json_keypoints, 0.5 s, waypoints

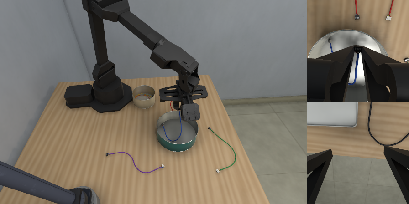R 395 -471 197, -3 -5 -100, -5 100 -5, 66. L 335 258 95, 1 20 -98, 100 -4 0, 9. Camera 193 -163 564, 8 70 -70, 99 -13 -2
{"right": {"points": [398.3, -465.0, 316.7, 396.8, -514.2, 199.1, 392.4, -428.4, 194.7]}, "left": {"points": [333.9, 234.6, 212.3, 349.0, 257.8, 94.6, 320.1, 259.0, 94.7]}}

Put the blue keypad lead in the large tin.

{"right": {"points": [398.3, -465.1, 316.7, 396.8, -514.1, 199.0, 392.4, -428.3, 194.7]}, "left": {"points": [326.9, 215.8, 156.7, 337.0, 239.6, 39.1, 317.0, 240.4, 39.2]}}
